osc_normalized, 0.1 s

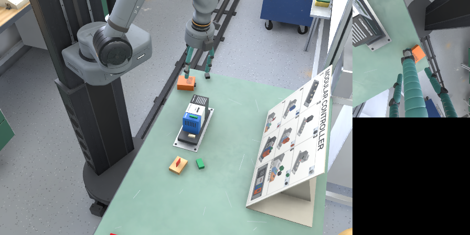R 297 247 110, -13 -1 -99, -75 -66 11, 86. Camera 981 -504 934, -49 47 -74, 71 71 -3

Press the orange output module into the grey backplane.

[-0.020, 0.016, -0.051, -0.028, -0.018, -0.016, -0.35]
